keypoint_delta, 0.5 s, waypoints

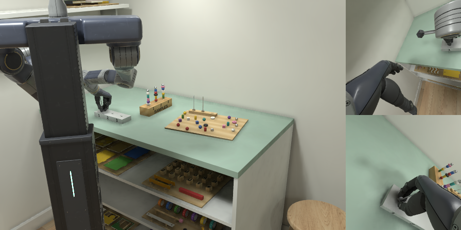R -409 640 1785, 0 100 1, 59 0 81, 5, tips 14 35 124, 24 57 125, 6 54 124, -10 41 59, -21 41 54. L -642 464 1594, 0 100 0, 17 0 -99, 96, tips 15 12 123, 21 -106 124, 4 -106 125, -13 -107 122, -28 -104 102. Base. Camera 683, -1 36 93, 100 2 0

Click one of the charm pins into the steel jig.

R500517499504499504498499495t502512497i499494499m499497498r500501498l500501498 L500500501 B500500500
